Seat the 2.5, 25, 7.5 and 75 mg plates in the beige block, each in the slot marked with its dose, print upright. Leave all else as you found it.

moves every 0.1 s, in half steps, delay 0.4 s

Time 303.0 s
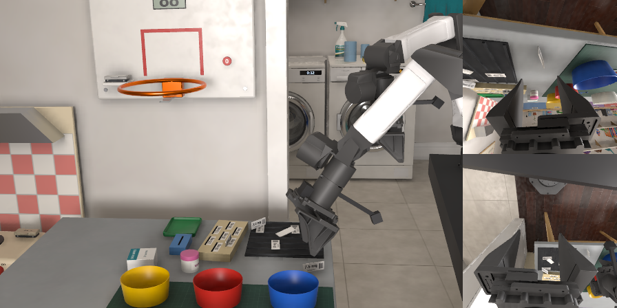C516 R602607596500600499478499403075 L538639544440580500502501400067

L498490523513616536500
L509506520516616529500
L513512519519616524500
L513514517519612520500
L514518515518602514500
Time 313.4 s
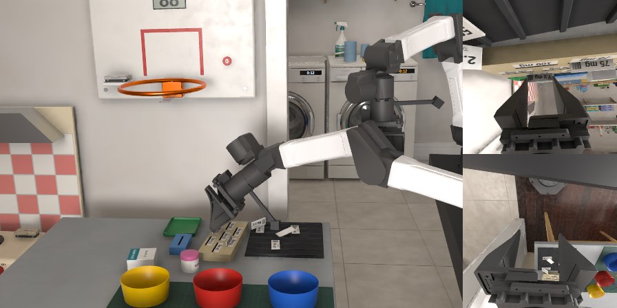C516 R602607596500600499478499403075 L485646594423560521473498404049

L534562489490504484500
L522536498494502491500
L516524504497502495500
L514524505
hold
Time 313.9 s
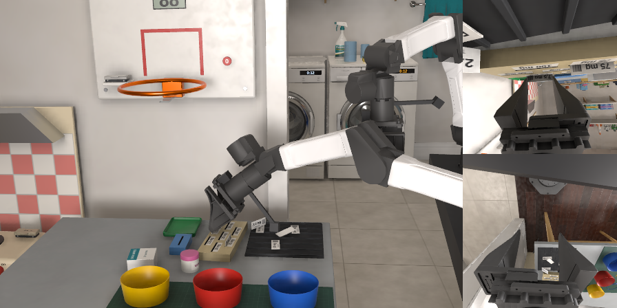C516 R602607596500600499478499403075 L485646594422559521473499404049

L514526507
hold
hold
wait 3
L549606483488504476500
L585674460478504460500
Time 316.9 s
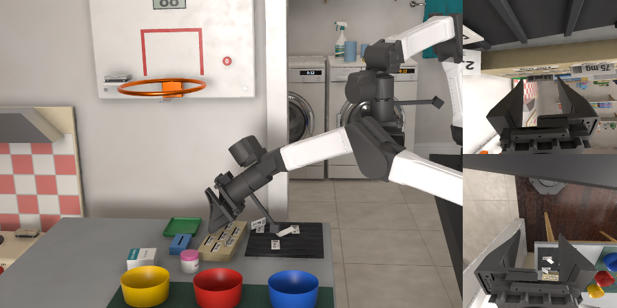C516 R602607596500600499478499403075 L485645594420556522473499404066

L617388580501590510500
L627424587502596510500
L629474579497590505500
L618512557494574500500
L593528534491554498500
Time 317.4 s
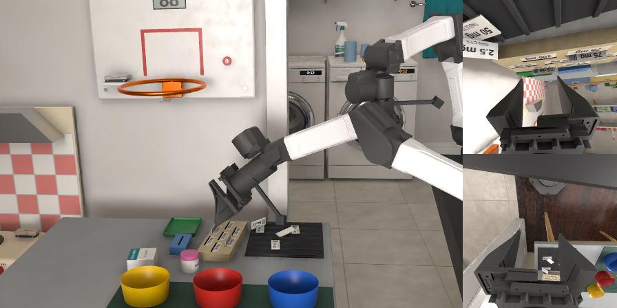C516 R602607596500600499478499403075 L493636596428560534456498410066

L562510517496536499500
L531480515
hold
hold
hold
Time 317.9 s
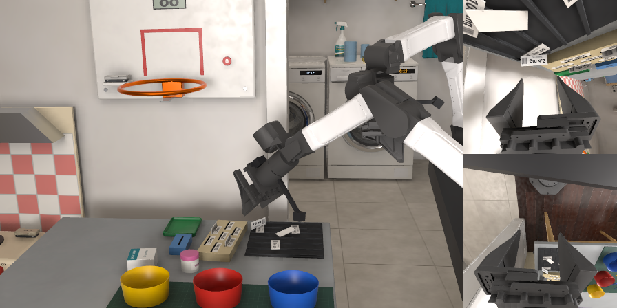C516 R602607596500600499478499403075 L512640604447564555426497433066

hold
L500452515
L500454515506506509500
hold
hold
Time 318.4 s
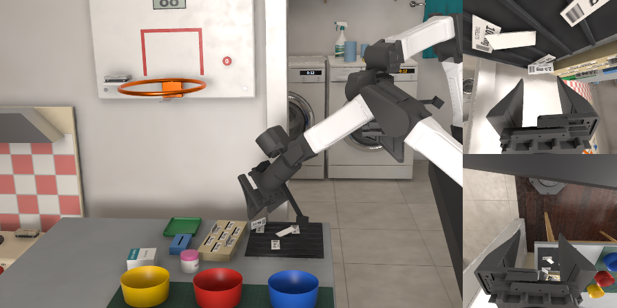C516 R602607596500600499478499403075 L514642605450565557423497437066

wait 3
L491500498501500506500
L483540484499494504500
L484556477498490500500
L489564474498490499500
L496566476
L500564475494492493500
hold
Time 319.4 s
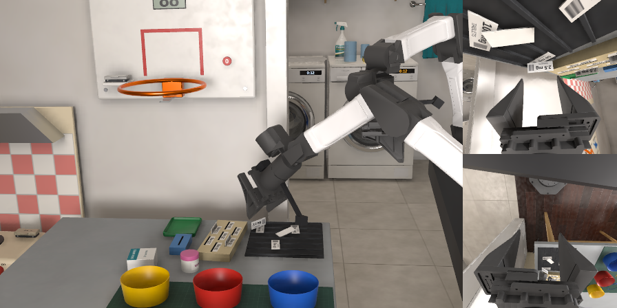C516 R602607596500600499478499403075 L513641605449564557423496436066

hold
hold
hold
hold
L498536482497494497477
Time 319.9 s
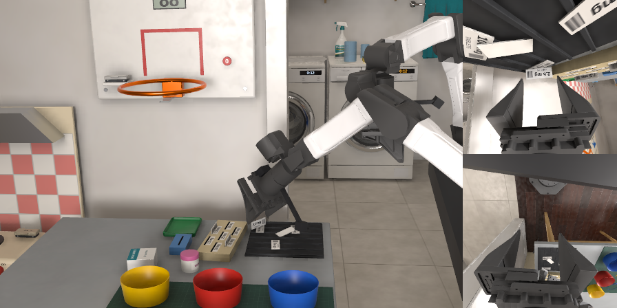C516 R602607596500600499478499403075 L512645604448564556424496435066

hold
hold
hold
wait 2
L494496485499494496490
L491458488500494500500
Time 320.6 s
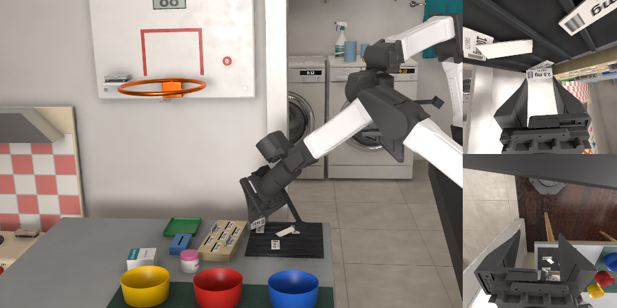C516 R602607596500600499478499403075 L512645603448564556424495435049

L487430491502492501500
L481406488503490503500
L461386475505478503500
L436378459505466505500
L410414438505454503500
L398464415500444500500
L396500399497438497500
L398526392496436493500
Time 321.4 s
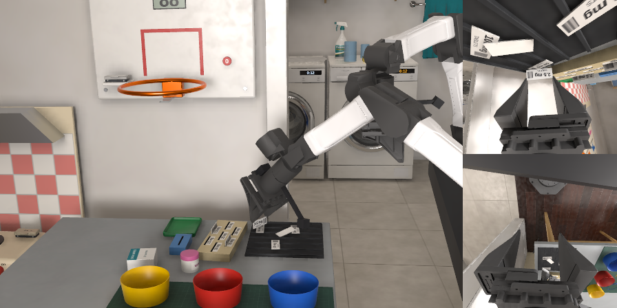C516 R602607596500600499478499403075 L512642602448567554426496433049

L406552396493438489500
L417570399493440487500
L429574409492446485500
L440564418495452487500
L451548438496462491500
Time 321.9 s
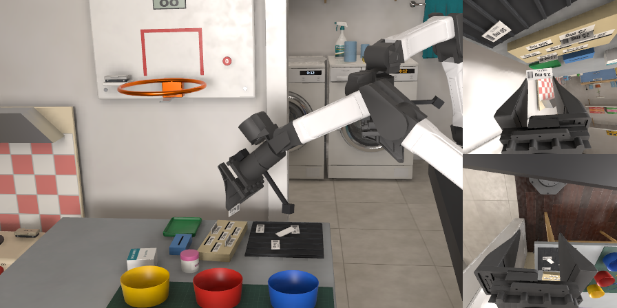C516 R602607596500600499478499403075 L495631590432562540447497415049

L462534456499472494500
L476526471
hold
L498528484
hold
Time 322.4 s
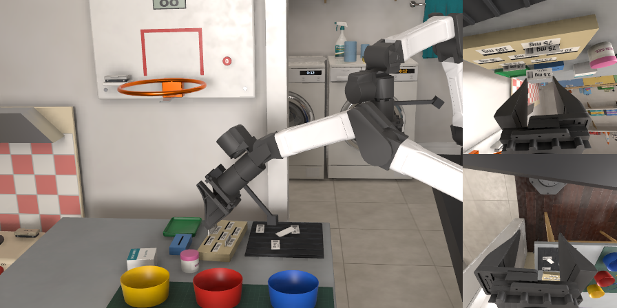C516 R602607596500600499478499403075 L481638578426564520472497404049

hold
hold
hold
hold
L502548483495496495500
L504562483493498498500
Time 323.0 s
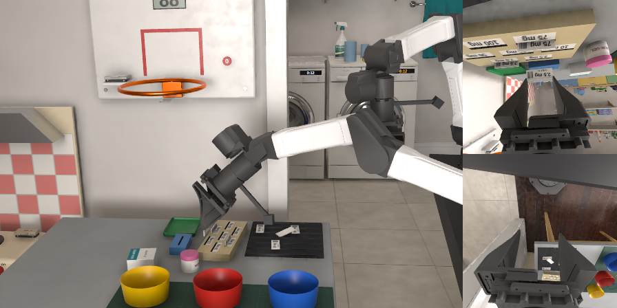C516 R602607596500600499478499403075 L480637577425564518474498403049

L504566483
L506568482
L504556483
L495538489
L497540486
L498544486
L500548485
L500550484
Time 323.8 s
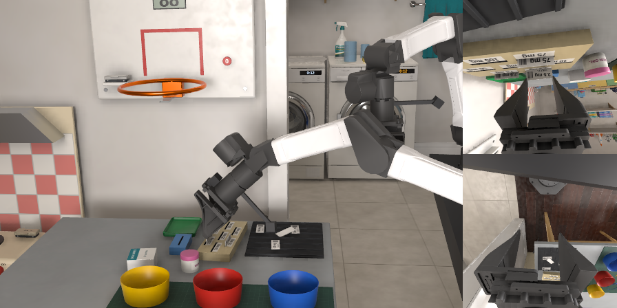C516 R602607596500600499478499403075 L481642576426565518474497403049

hold
hold
hold
L504550483
hold
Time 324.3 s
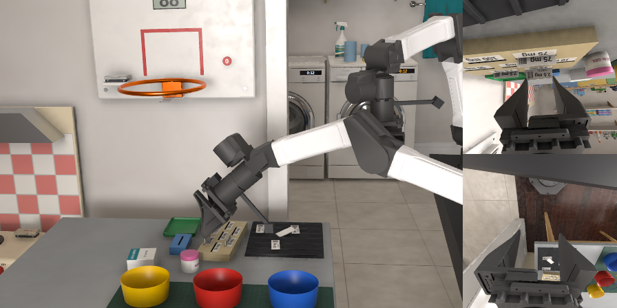C516 R602607596500600499478499403075 L480643577425563518474498403049

hold
L519570477489500488500
L532590471485502483500
L541606467482502478500
L551618464481502474500
L555620472479504472500
L555618482479504474500
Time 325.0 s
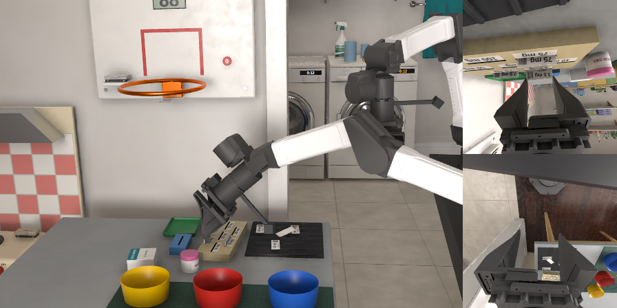C516 R602607596500600499478499403075 L480643577425564518474497403049

L528568497487502489500
L498516507494500501500
L489502507497500505500
hold
L491504506499500504500
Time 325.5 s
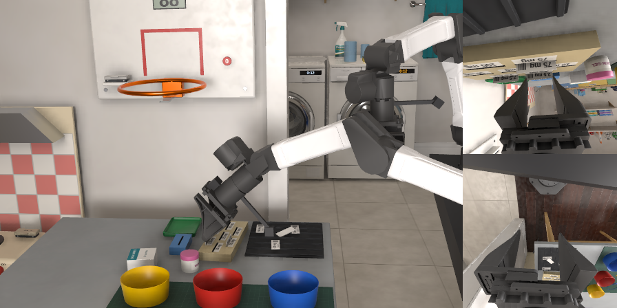C516 R602607596500600499478499403075 L481645577426564518473497404049

hold
hold
hold
hold
hold
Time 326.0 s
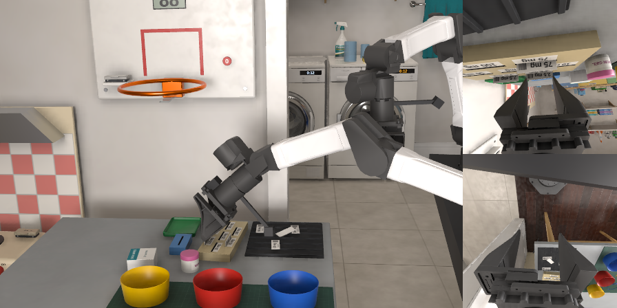C516 R602607596500600499478499403075 L480644577425564518473496404049

L495508505499500504517
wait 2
L495508505
L497480503499498502500
L494426500499496504500
L511396503504482507500
L542386512513460509500
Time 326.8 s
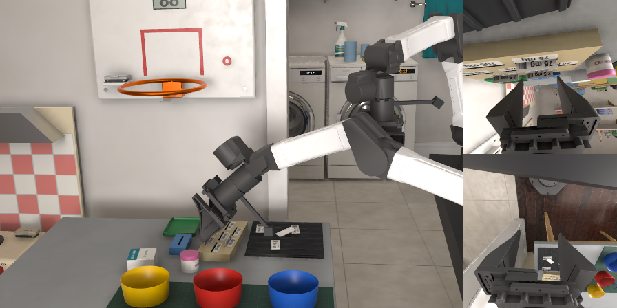C516 R602607596500600499478499403075 L480644578425563518473496404066

L589400519517442504500
L638420525516430496500
L663462533515426486500
L677522529511424468500
L684570517510422448500
L684596509513424431500
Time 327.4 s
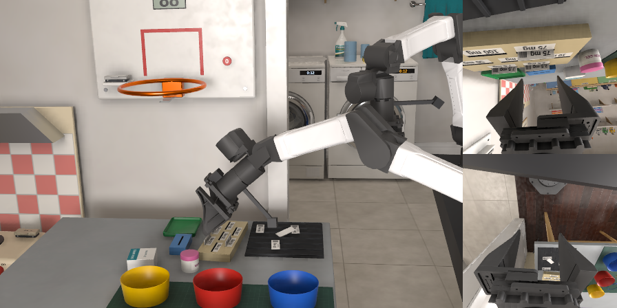C516 R602607596500600499478499403075 L484639576425565510483496401066

L664590514521428429500
L638580525527436435500
L616560524529450443500
L585526520525464459500
L558500518520476474500
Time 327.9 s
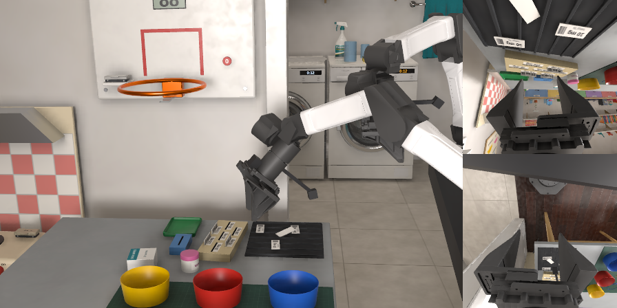C516 R602607596500600499478499403075 L511637587434575493517506402066

hold
hold
hold
hold
hold
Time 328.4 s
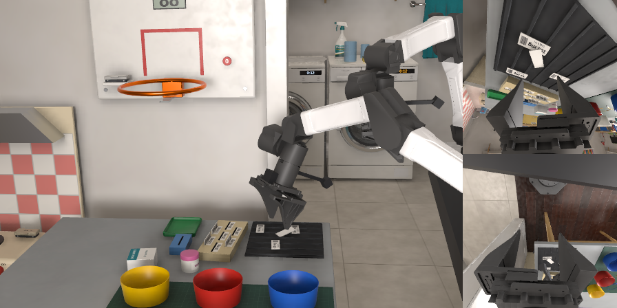C516 R602607596500600499478499403075 L527644591459591491546512412066

hold
hold
L510516506498500499466
L507546504493498498500
L507564502491498498500
L509574502
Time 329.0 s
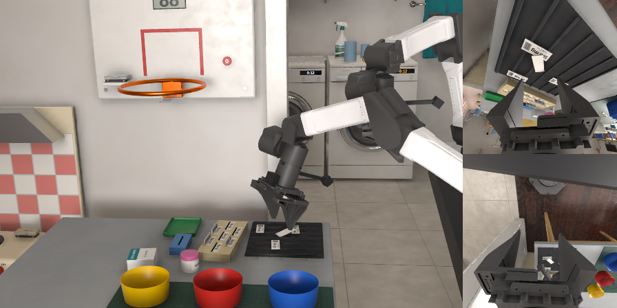C516 R602607596500600499478499403075 L528645592461592492548513413066

L512574497491500496500
L510558499
L505544503
L503538503
hold
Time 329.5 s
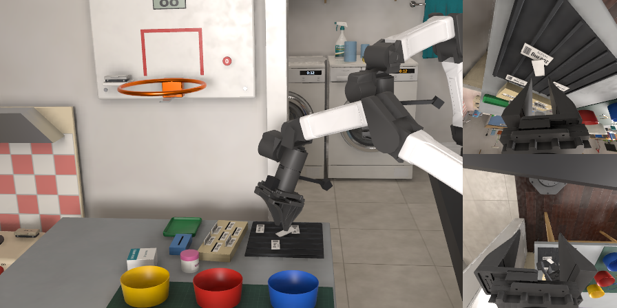C516 R602607596500600499478499403075 L529649592462592491549511413032

hold
hold
hold
hold
L503536503496500501481
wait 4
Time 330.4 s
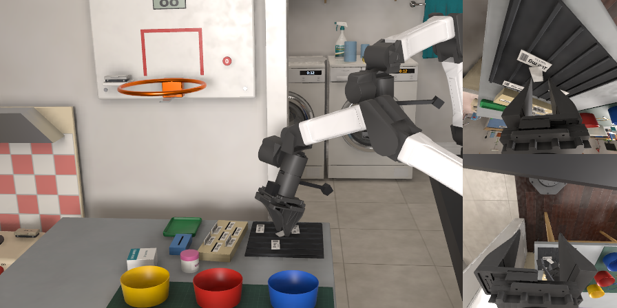C516 R602607596500600499478499403075 L529652592463592490549510413028

L506538499496500499490
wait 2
L506470500498500500500
L510410499502500500500
L524368496510498489500
L544342493520496474500
L577350493534494456500
L610380493546494437500
L633422479549498426500
L652466464546504414500
L661492459545508410500
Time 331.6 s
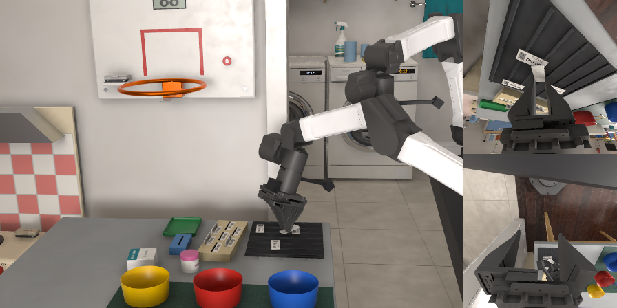C516 R602607596500600499478499403075 L531647591466594490549508413019

L660492464548510412500
L653482469554512418500
L644472474557510424500
L633486472552508429500
L619506472545504435500
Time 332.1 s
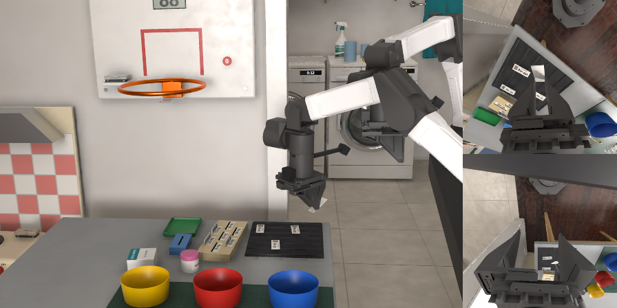C516 R602607596500600499478499403075 L550635586503599510554507416019

L597516475534504446500
L571516480523502461500
L543514489516500475500
hold
hold
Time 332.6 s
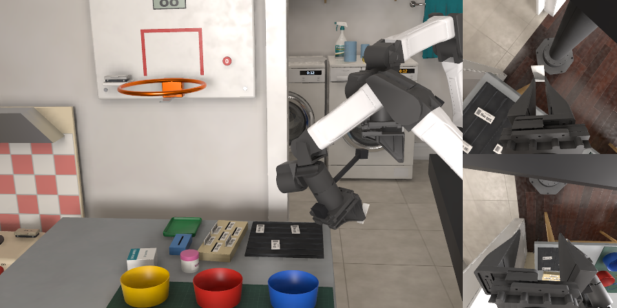C516 R602607596500600499478499403075 L577639577549583527552497415019

hold
L501512498
hold
hold
L494512477490520509500
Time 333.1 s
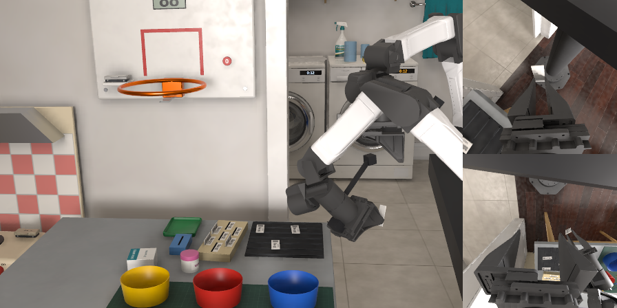C516 R602607596500600499478499403075 L586639575561572533551496414019

L481512459479542522500
L455510445471562540500
L428504438469578557500
L410486438476584570500
L400472441483586579500
L396478442490586581500
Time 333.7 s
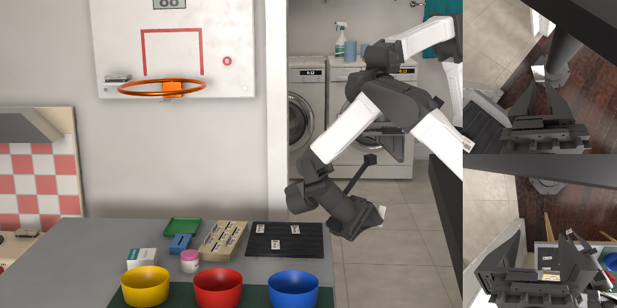C516 R602607596500600499478499403075 L584639573559577526543497410019

L390482448498586583500
L375478453508586587500
L364476458518586588500
L366482462522586585500
L368488469527588584500
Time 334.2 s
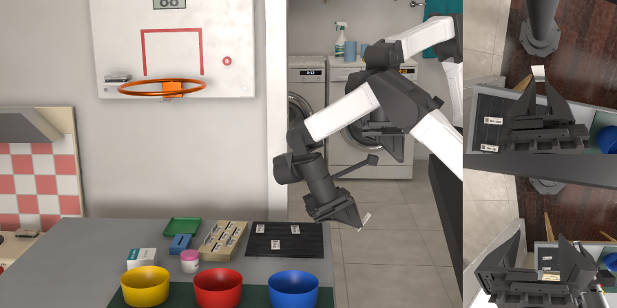C516 R602607596500600499478499403075 L571639566534594500507498400019

L372496477537590581500
L376502482544592577500
L378508483548594575500
L385516488551594570500
L405538485547586556500
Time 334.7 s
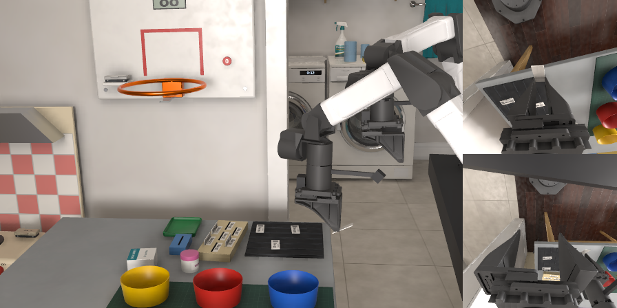C516 R602607596500600499478499403075 L555637558493600503464500407019

L429556481541576541500
L452552481534558527500
L470544487523542517500
L488538495514528507500
hold
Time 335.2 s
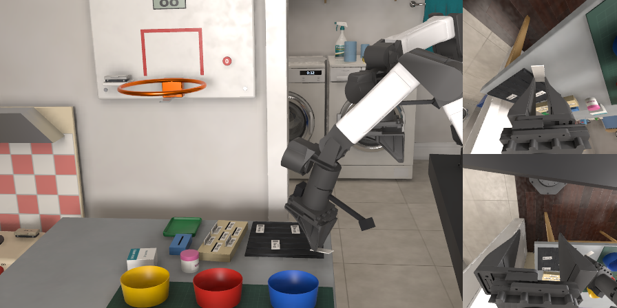C516 R602607596500600499478499403075 L541646548471589534425501434019

hold
hold
hold
hold
hold
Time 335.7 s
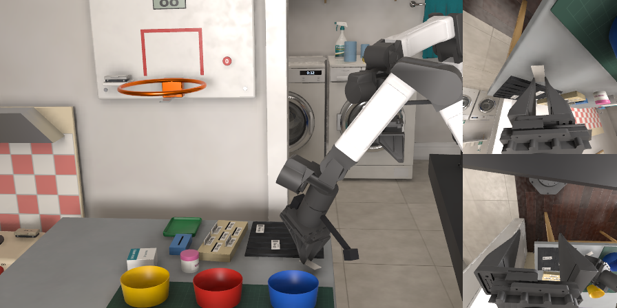C516 R602607596500600499478499403075 L536649546471584546416501446019

L504524499494506493500
L500530502487508491500
L500534502
L498530500487506491500
L507530494
L516532492
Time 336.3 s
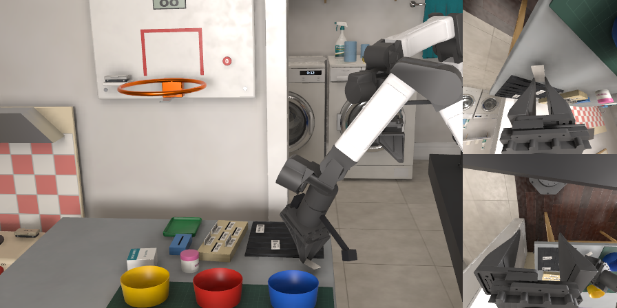C516 R602607596500600499478499403075 L536649547472583547415501448019

L517534494
L515534494
hold
hold
hold
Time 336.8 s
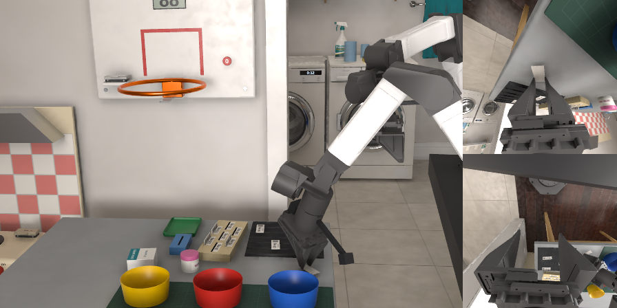C516 R602607596500600499478499403075 L536653547475586545414502449019

hold
hold
L515532494495502497520
hold
L513532493
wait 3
L494476491495498505528
L484422494498492509500
L470394495507468521500
L456378497520438532500
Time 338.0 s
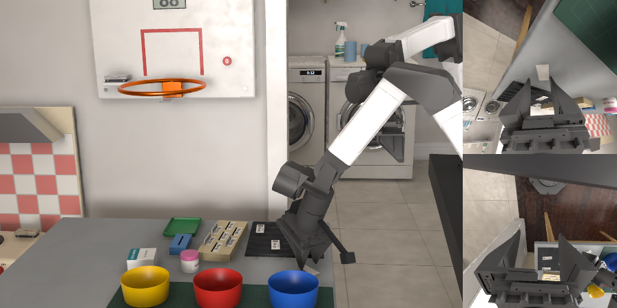C516 R602607596500600499478499403075 L538653547477586546413504450038

L457380501536412543500
L464408495543394547500
L474444488543384547500
L481468482539378548500
L489484482531378550500
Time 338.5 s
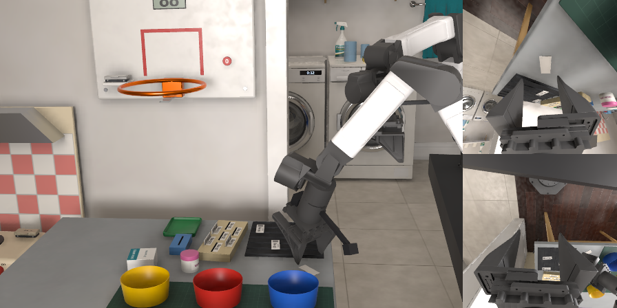C516 R602607596500600499478499403075 L537645548473585545416502445066

L493492479523376552500
L493488471516376556500
L497486466508376558500
L501492463500378556500
L509500461490382552500
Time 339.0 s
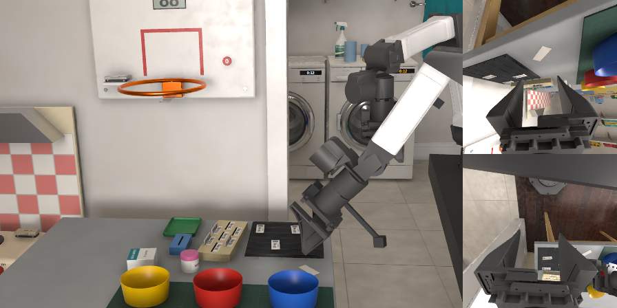C516 R602607596500600499478499403075 L539640545435570530457499410066

L510500465485394547500
L502490477482410544500
L497486486486432534500
L496494493487452524500
L499500490
